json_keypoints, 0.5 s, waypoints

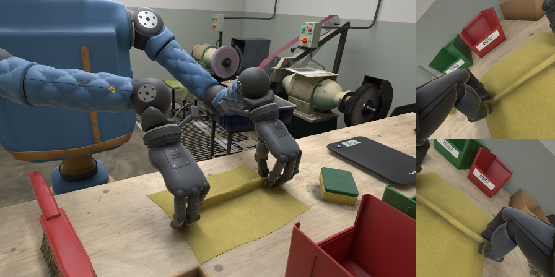R 641 137 16, 1 0 -100, 100 10 1, 2, tips 17 27 122, 23 42 122, 6 48 123, -13 48 121. L 620 346 16, 1 0 -100, -99 -10 -1, 0, tips 17 -29 122, 23 -44 123, 6 -45 123, -13 -47 121. Camera 1002 -42 360, -78 46 -42, 48 87 4
{"right": {"points": [639.1, 136.5, 135.5, 629.9, 135.5, 15.4, 651.4, 137.6, 15.7], "thumb": [16.8, 26.8, 122.1], "index": [23.1, 42.3, 121.9], "middle": [5.6, 47.6, 123.1], "ring": [-12.6, 47.6, 121.2]}, "left": {"points": [618.9, 346.1, 135.7, 610.3, 345.3, 15.6, 630.2, 347.3, 15.8], "thumb": [16.9, -29.3, 122.3], "index": [23.2, -44.4, 122.7], "middle": [5.6, -44.6, 123.0], "ring": [-12.6, -47.5, 121.4]}}

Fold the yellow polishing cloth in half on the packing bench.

{"right": {"points": [638.2, 135.5, 179.1, 637.2, 135.4, 58.7, 657.1, 137.3, 60.2], "thumb": [17.9, 40.3, 119.6], "index": [23.4, 40.6, 121.2], "middle": [5.6, 43.7, 122.8], "ring": [-13.1, 47.4, 121.3]}, "left": {"points": [618.0, 346.4, 178.9, 616.5, 346.2, 58.5, 636.3, 348.2, 59.9], "thumb": [17.9, -39.8, 120.4], "index": [22.5, -40.7, 120.9], "middle": [5.6, -43.1, 122.4], "ring": [-12.1, -47.4, 121.3]}}
